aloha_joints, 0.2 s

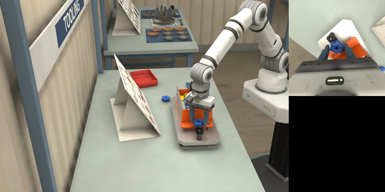R joints -20 37 87 0 56 165, 624 205 120, 0 0 -100, 57 -82 0, 50. Torso joints 506. Camera 1286 1265 905, -32 -82 -47, -92 38 -3
[-0.349, 0.653, 1.516, -0.001, 0.972, 2.882, 0.45, 0.506]

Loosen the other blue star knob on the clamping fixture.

[-0.349, 0.650, 1.522, -0.001, 0.969, 2.881, 0.09, 0.506]
